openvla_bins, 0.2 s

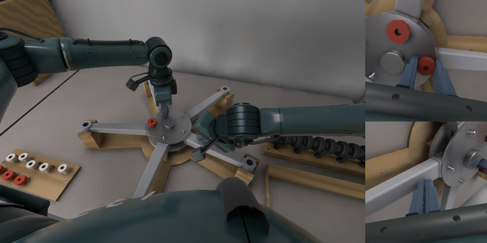R 59 48 519, -26 21 94, -80 -59 -9, 2. L -64 -39 594, 0 66 75, -17 -74 65, 29. Base. Head 15 49. Camera 525, 0 -66 -75

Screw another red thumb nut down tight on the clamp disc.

128 128 128 128 128 128 15 128 128 128 129 181 190 43 128 128 128 128 128
